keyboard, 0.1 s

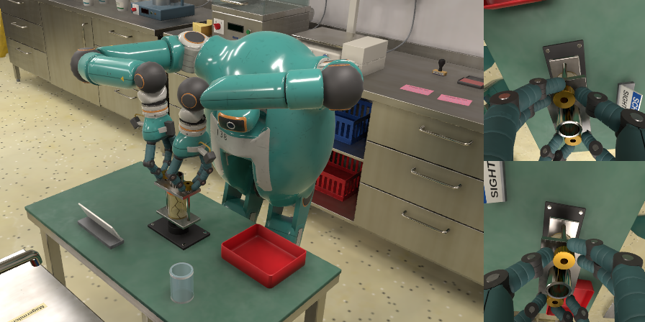R -172 605 1108, 10 99 -6, 50 0 86, 20, tips 0 -21 145, 12 11 144, -12 22 147. L -104 605 1045, -7 99 10, -82 0 -57, 18, tips 0 20 144, 12 -7 143, -12 -23 146. Base. Camera 763, 1 46 89, 100 -3 0

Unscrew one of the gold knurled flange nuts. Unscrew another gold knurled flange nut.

R> d1 w1 e13 index 0 1 0 L> a1 e13 x1
